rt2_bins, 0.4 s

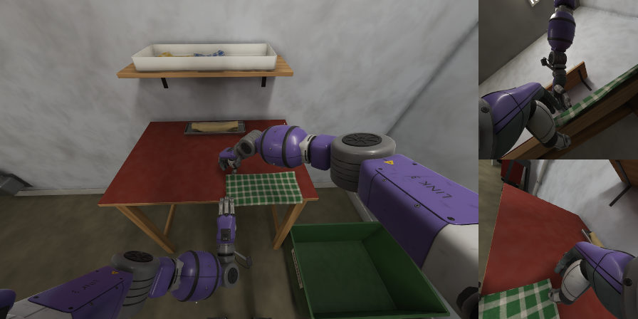R 557 45 50, -1 -1 -100, 62 78 -1, 34, tips 15 22 124, 21 71 125, 4 71 125, -13 72 122. L 416 36 -8, 95 3 -32, -32 -1 -95, 54, tips 15 -12 125, 21 -81 126, 4 -81 125, -12 -81 122. Base. Head 0 46. Camera 103 0 581, 70 0 -72, 0 -100 0

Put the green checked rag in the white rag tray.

0 125 129 116 126 129 128 164 128 128 128 128 128 128 128 128 128 128 128 128 141 127 129 128 128 128 112 128 128 128 128 128 128 128 128 128 128 128 128 128 128 128 128 128
